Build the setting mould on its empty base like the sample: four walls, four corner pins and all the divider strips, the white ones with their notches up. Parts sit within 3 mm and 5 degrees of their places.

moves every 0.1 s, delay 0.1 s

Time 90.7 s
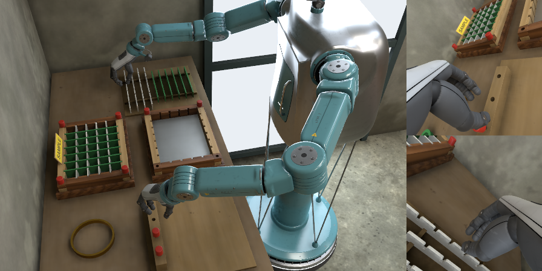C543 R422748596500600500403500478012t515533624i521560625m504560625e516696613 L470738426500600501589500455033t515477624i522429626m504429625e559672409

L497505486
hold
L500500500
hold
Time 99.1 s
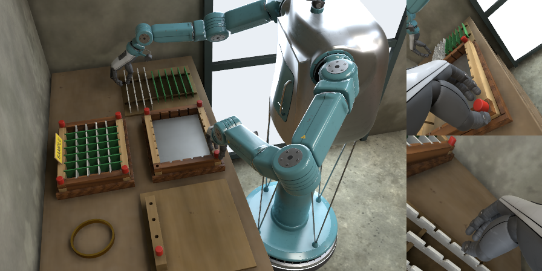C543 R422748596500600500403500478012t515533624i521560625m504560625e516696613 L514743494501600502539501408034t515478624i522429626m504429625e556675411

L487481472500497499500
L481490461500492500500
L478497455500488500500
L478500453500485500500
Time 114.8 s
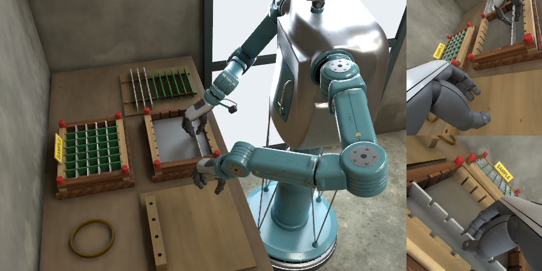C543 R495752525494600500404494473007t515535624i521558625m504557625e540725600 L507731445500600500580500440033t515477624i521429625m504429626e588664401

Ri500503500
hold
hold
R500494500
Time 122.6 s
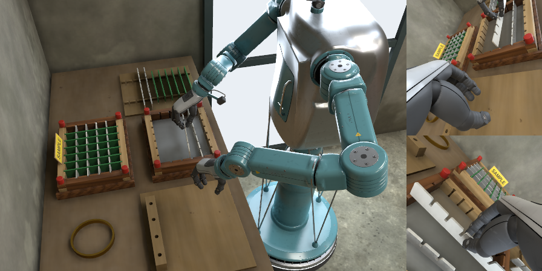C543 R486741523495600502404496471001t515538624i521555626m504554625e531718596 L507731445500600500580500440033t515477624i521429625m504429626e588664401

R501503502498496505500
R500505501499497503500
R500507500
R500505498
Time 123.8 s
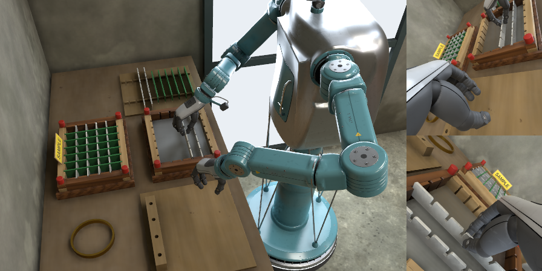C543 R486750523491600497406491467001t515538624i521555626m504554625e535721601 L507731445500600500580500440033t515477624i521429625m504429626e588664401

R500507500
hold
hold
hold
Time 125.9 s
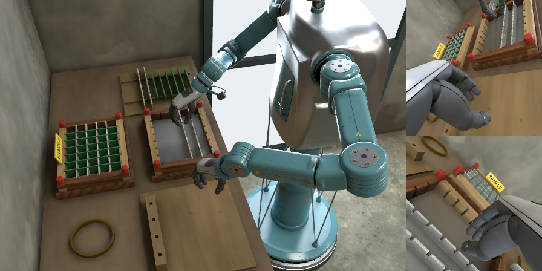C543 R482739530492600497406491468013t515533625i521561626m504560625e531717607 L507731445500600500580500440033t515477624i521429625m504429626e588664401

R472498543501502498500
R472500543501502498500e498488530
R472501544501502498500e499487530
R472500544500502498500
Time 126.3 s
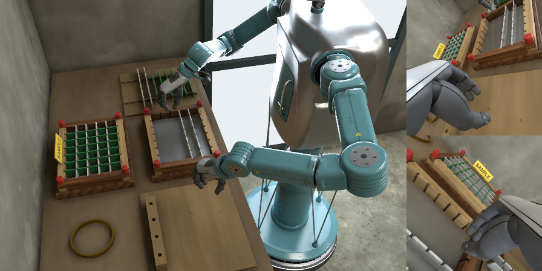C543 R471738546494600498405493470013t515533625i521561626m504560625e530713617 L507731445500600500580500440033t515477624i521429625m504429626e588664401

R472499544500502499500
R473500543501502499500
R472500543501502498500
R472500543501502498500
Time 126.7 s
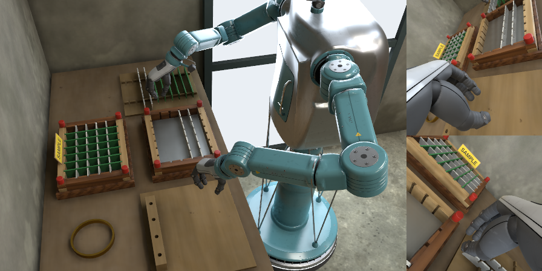C543 R458738567496600499404496473013t515533625i521561626m504560625e530707628 L507731445500600500580500440033t515477624i521429625m504429626e588664401

R472500544500503499500
R473501544500503499500
R473502543501502499500
R474506540501501499500
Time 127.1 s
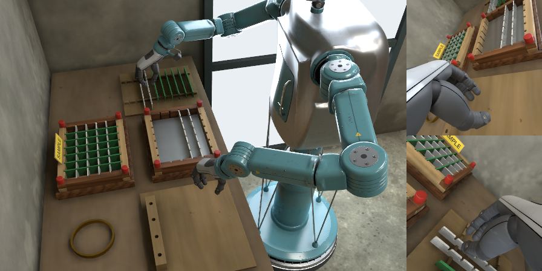C543 R446738586499600499403499477013t515533625i521561626m504560625e529702633 L507731445500600500580500440033t515477624i521429625m504429626e588664401

R476513537
R482518529500501500500
R489523517
R495520507
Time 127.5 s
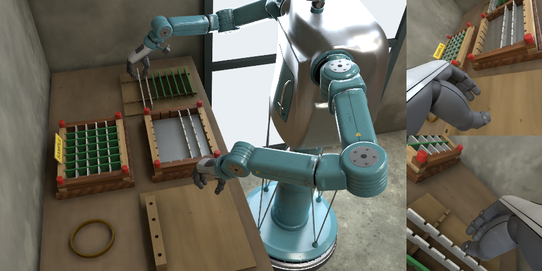C543 R437744599500600500403500478013t515533625i521561626m504560625e528701632 L507731445500600500580500440033t515477624i521429625m504429626e588664401

R499511502
hold
hold
R500500500
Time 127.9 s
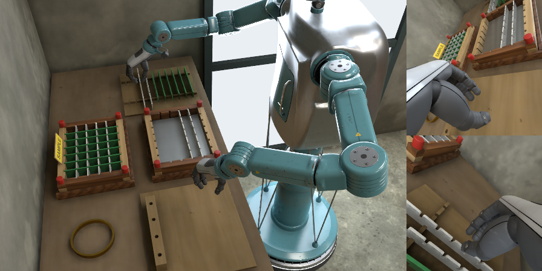C543 R437748601500600500402500478013t515533625i521561626m504560625e528702632 L507731445500600500580500440033t515477624i521429625m504429626e588664401

R500502500
R500510500
R500518500
R500520500
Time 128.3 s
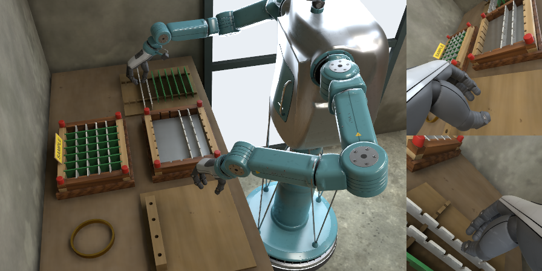C543 R437752601500600500402500478013t515533625i521561626m504560625e528703631 L507731445500600500580500440033t515477624i521429625m504429626e588664401

R500515500
R501508500
R501503500
hold
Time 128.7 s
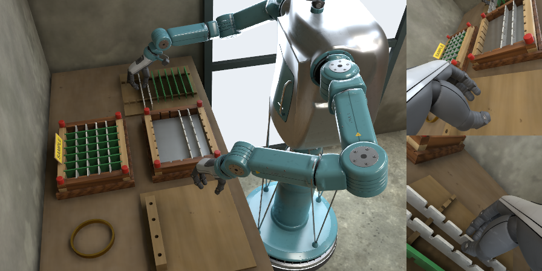C543 R437756601500600500402500478013t515533625i521561626m504560625e529704630 L507731445500600500580500440033t515477624i521429625m504429626e588664401

Rt500504500i500496500m500497500
Rt500506500i500494500m500495500
Rt500506500i500494500m500495500
Rt500506500i500493500m500495500
R499498500t500505500m500494500
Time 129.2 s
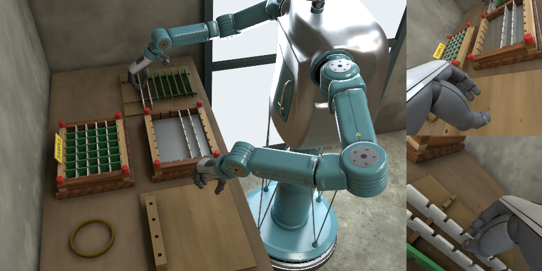C543 R437756601500600500402500478003t515538625i521556626m504556626e529704630 L507731445500600500580500440033t515477624i521429625m504429626e588664401

R499490500t500503499i500497499m500499500
R500479499i500498498m500500499
R501466498i500499498e496487509
R504459494i500501499
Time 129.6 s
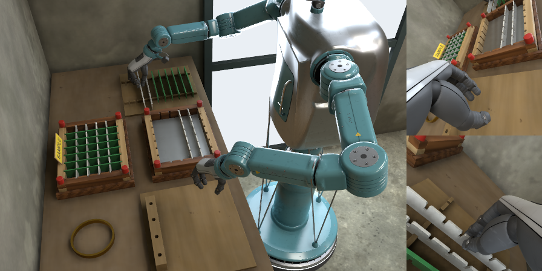C543 R437750600500600500402500478001t514537625i521552626m504555626e528702632 L507731445500600500580500440033t515477624i521429625m504429626e588664401

R510462481
R517472467501499499500
R521484457
R523494453500499500500
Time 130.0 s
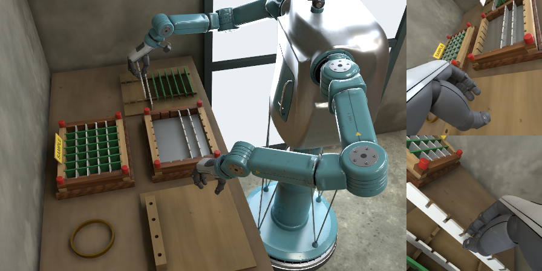C543 R441737593500600500403500477002t515538625i521555626m504555626e527699633 L507731445500600500580500440033t515477624i521429625m504429626e588664401

R524500452
R524500452500499501500
R524500452
R524500452501499500500
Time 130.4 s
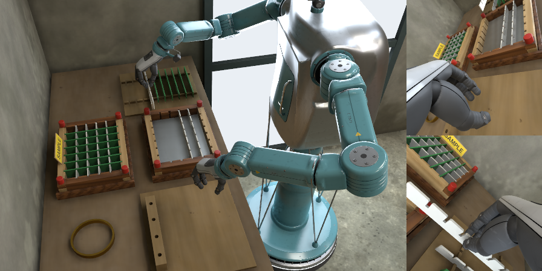C543 R452735570499600501403499476002t515538625i521555626m504555626e526705625 L507731445500600500580500440033t515477624i521429625m504429626e588664401

R524500452
R524500452e494507473
R524500452500499500500e494506471
R524500452e495505468
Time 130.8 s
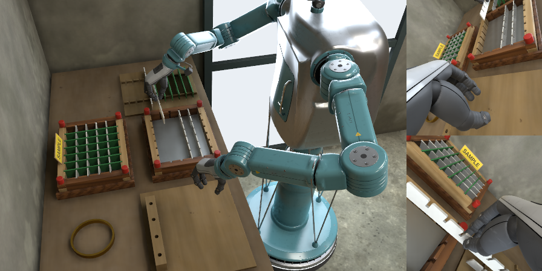C543 R461736553499600502403499475002t515538625i521555626m504555626e525708616 L507731445500600500580500440033t515477624i521429625m504429626e588664401

R524500452501499501500
R523500453
R521502458
R518506464
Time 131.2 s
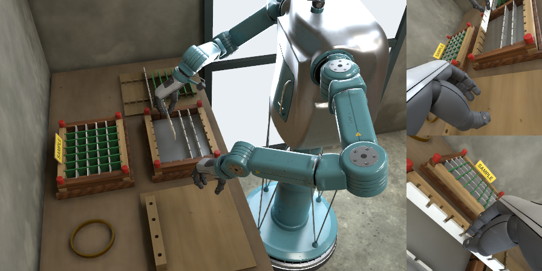C543 R472736530498600503403498474002t515538625i521555626m504555626e523710598 L507731445500600500580500440033t515477624i521429625m504429626e588664401

R513512476
R507516486
R503511495
R501504499
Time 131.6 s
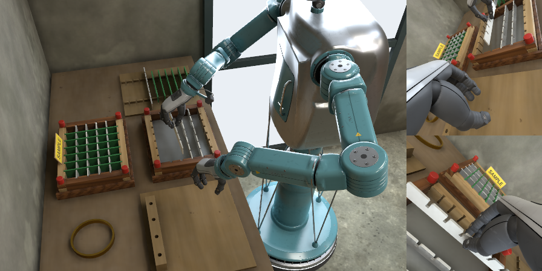C543 R477741521498600503403499474002t515538625i521555626m504555626e525713593 L507731445500600500580500440033t515477624i521429625m504429626e588664401

hold
hold
R500501500501501500500
R500502500503503501500
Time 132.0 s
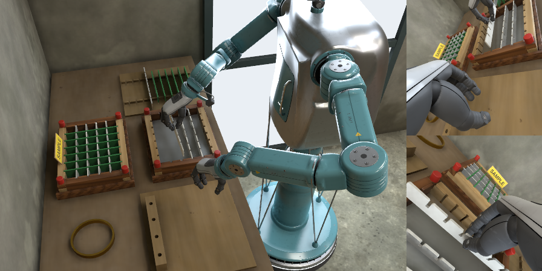C543 R477741521498600503403499474002t515538625i521555626m504555626e525713593 L507731445500600500580500440033t515477624i521429625m504429626e588664401

R500503500504503501500
R500503499504503501500
R501505499
R501507500
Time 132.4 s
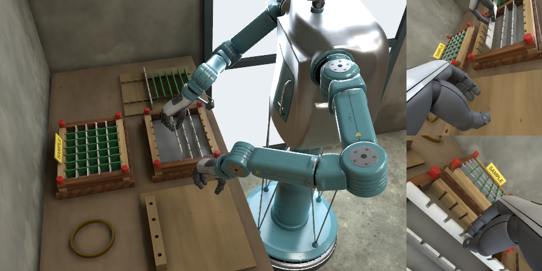C543 R477742521497600508402499478002t515538625i521555626m504555626e526712590 L507731445500600500580500440033t515477624i521429625m504429626e588664401

R500506499
R500503498
R500503498499500500500
R500505500498500500500
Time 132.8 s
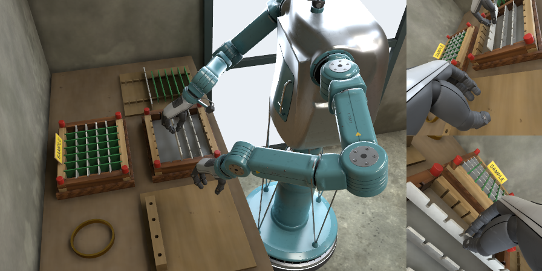C543 R478744521497600508402499479002t515538625i521555626m504555626e526713590 L507731445500600500580500440033t515477624i521429625m504429626e588664401

R500509502498500500500
R500512502498500499500
R500513501
R500512500e501501503
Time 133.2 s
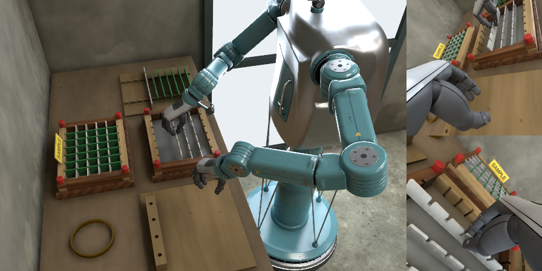C543 R478748521497600506402499479002t515538625i521555626m504555626e527715591 L507731445500600500580500440033t515477624i521429625m504429626e588664401

R500509500
R500506500
hold
R500501500
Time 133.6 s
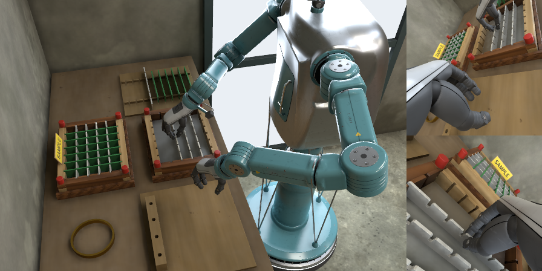C543 R478752521498600505402499479001t515538625i521555626m504555626e528715592 L507731445500600500580500440033t515477624i521429625m504429626e588664401

hold
hold
Rt501501500i500499500
Rt499500500i500501500m500499500
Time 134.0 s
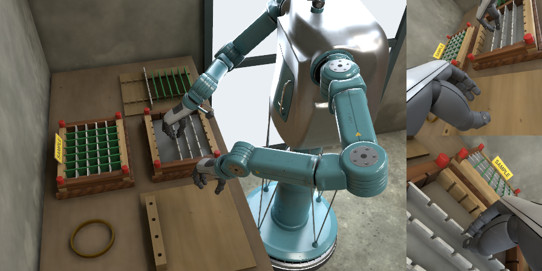C543 R478752521498600505402499479002t515538625i521555626m504555626e528715592 L507731445500600500580500440033t515477624i521429625m504429626e588664401

Rt500499500m500501500
Rt500498500i500502500m500502500
Rt500498500i500503500m500503500
Rt500497500i500503500m500504500
Rt500496500i500504500m500504500
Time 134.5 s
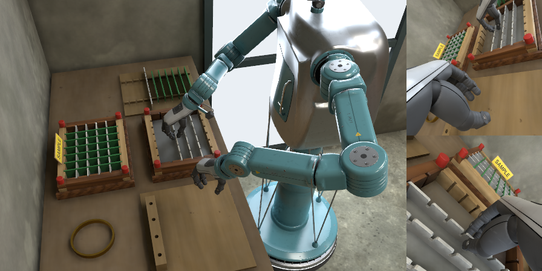C543 R478752521498600505402499479005t514536625i521557626m504557626e528715592 L507731445500600500580500440033t515477624i521429625m504429626e588664401

hold
hold
hold
R500494500
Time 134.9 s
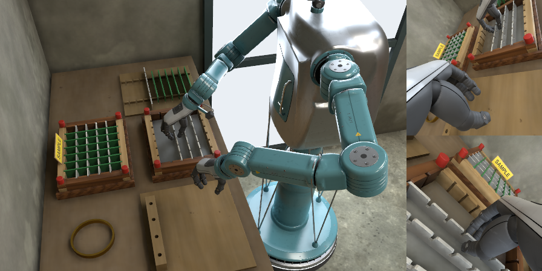C543 R478752521498600505402499479013t514533625i521561626m504561626e528715592 L507731445500600500580500440033t515477624i521429625m504429626e588664401

R500483500
R497472507
R493467518
R487472531
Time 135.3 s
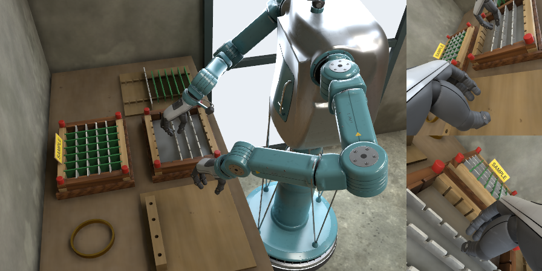C543 R477746522498600505402499479013t514532625i521561626m504561626e526714592 L507731445500600500580500440033t515477624i521429625m504429626e588664401

R483485542
R480495549499500500500e499495541
R479499551499500499500
R478500551499500499500
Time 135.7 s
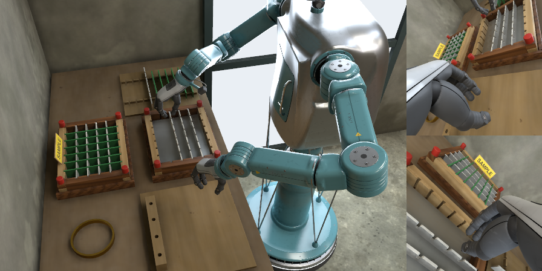C543 R469738541498600504402499479013t514532625i521561626m504561626e525710610 L507731445500600500580500440033t515477624i521429625m504429626e588664401

R479500551
R480500551499500500500
R480500551499500499500
R479501551499500499500
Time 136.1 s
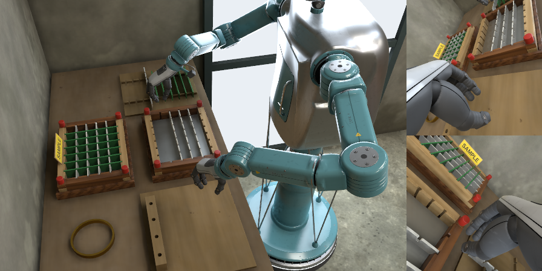C543 R460738562499600503402499478013t514532625i521561626m504561626e528707625 L507731445500600500580500440033t515477624i521429625m504429626e588664401

R479501551499499499500e507486529
R479501551
R479500551499500500500
R480505548498500500500
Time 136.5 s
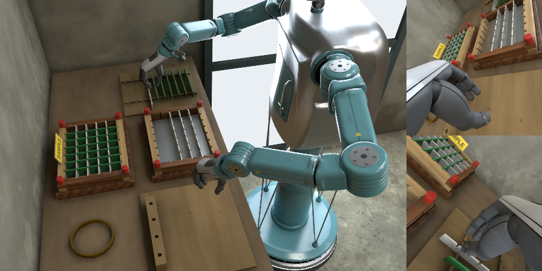C543 R451738584500600501403500478013t514532625i521561626m504561626e531702636 L507731445500600500580500440033t515477624i521429625m504429626e588664401

R482512544
R486519535
R491524521
R496521510
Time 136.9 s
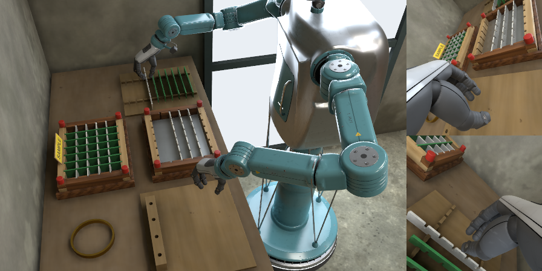C543 R445743599500600499403500477013t514532625i521561626m504561626e532701639 L507731445500600500580500440033t515477624i521429625m504429626e588664401

R499512503
hold
hold
hold
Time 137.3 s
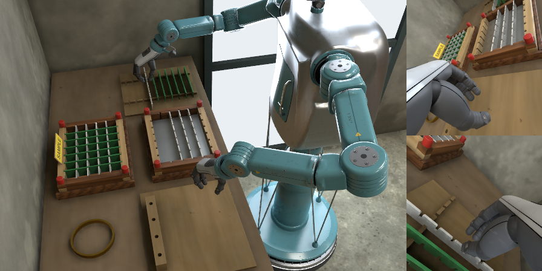C543 R444748602500600500403500478013t514532625i521561626m504561626e533702638 L507731445500600500580500440033t515477624i521429625m504429626e588664401

hold
R500509500
R500518499
R501520499
R501516500
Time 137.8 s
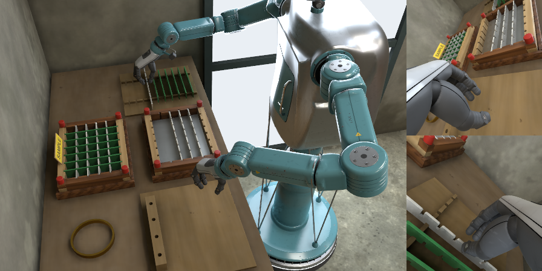C543 R444753602500600500403500478013t514532625i521561626m504561626e534704637 L507731445500600500580500440033t515477624i521429625m504429626e588664401

R500509501
R500503500
hold
Rt501506500i500496500m500496500
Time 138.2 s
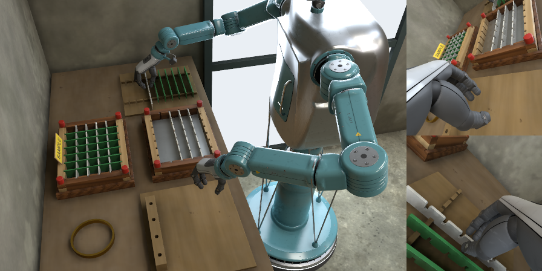C543 R444756602500600500403500478013t514532625i521561626m504561626e534705636 L507731445500600500580500440033t515477624i521429625m504429626e588664401

Rt501508500i500494500m500494500
Ri500494500m500494500
Rt500507499i500493499m501494499
R500498500t500504499i500498499m501499499
